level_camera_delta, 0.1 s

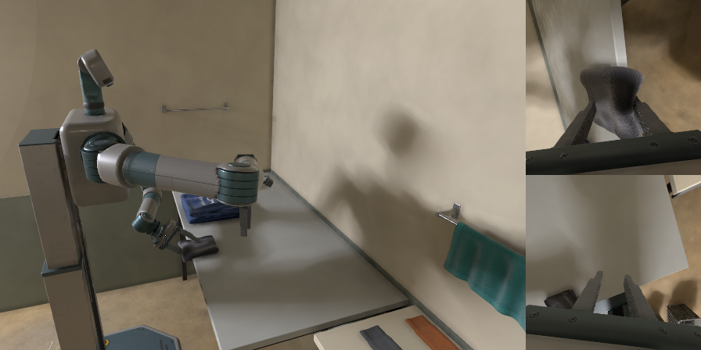R -51 653 1129, 0 100 1, -20 1 -98, 44. L -306 883 1354, 72 64 28, -60 77 -23, 72. Base. Camera 900, 1 36 93, 100 -2 0

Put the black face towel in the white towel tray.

R500500500 L493492497500500500481 B500500500
